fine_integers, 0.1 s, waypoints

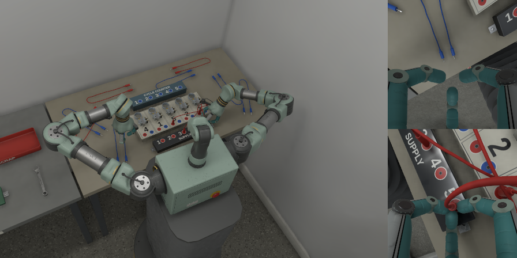R 399 -290 47, -3 51 -86, 55 -71 -44, 6, tips 0 -12 132, 13 8 133, -6 2 129. L 384 168 187, 0 0 -100, 0 -100 0, 23, tips 0 20 132, 17 -10 132, -17 -10 132. Base. Camera -482 404 1540, 47 -34 -81, -44 -89 11
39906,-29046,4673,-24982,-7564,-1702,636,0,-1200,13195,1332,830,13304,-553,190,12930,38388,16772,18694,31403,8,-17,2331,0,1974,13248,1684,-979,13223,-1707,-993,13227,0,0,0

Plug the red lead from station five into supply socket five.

39618,-29166,4420,-27035,-8187,-1080,0,0,-690,12857,230,137,12508,-560,133,12955,38383,16769,18706,31430,0,-10,2344,0,1993,13260,1728,-975,13218,-1717,-986,13218,-3,4,0
